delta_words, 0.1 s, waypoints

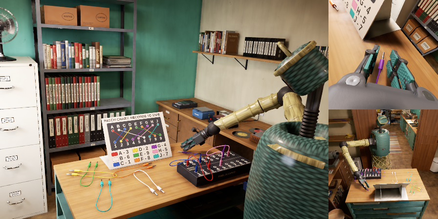R 175 704 1688, -75 65 15, 19 0 98, 31. Camera 1575, 1 26 97, 100 -5 0

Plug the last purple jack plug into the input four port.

R right 1 down 4 away 2 tipaway 0
